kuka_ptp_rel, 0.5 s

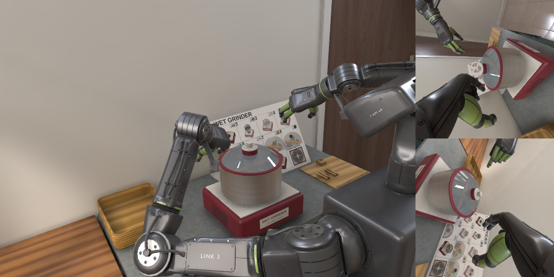R joints 148 48 -119 117 88 -53 -3, 490 -170 342, 60 -34 -72, 48 88 -1, 70, tips 15 4 124, 24 89 125, 6 89 125, -10 40 66, -21 39 60. L joints 73 45 -32 110 83 -84 -47, 504 166 301, 68 1 -74, -1 100 0, 41, tips 15 -9 124, 15 -85 125, 6 -43 74, -10 -41 66, -21 -39 60. Torso joints 314. Base. Camera -290 590 748, 81 -43 -40, -50 -86 -8

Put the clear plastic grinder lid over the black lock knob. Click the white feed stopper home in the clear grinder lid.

R: PTP_REL {A1 -1.91, A2 6.02, A3 0.38, A4 5.14, A5 -6.25, A6 -0.47, A7 0.33}
R: GRIP(70.5)
L: PTP_REL {A1 0.12, A2 -0.04, A3 -0.01, A4 -0.05, A5 0.03, A6 -0.08, A7 0.03}
L: GRIP(40.3)
